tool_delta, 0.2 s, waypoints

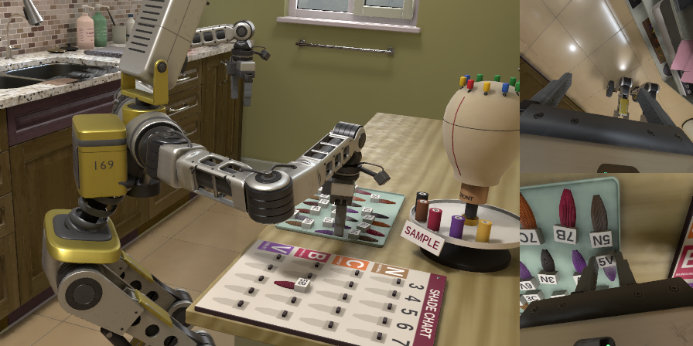R 208 544 1322, 0 100 0, -21 0 -98, 29. L -40 388 1954, 0 100 0, 35 0 -94, 110. Base. Camera 568, 2 31 95, 100 -5 0

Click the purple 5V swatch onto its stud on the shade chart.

R500501487500500500471 B500500500
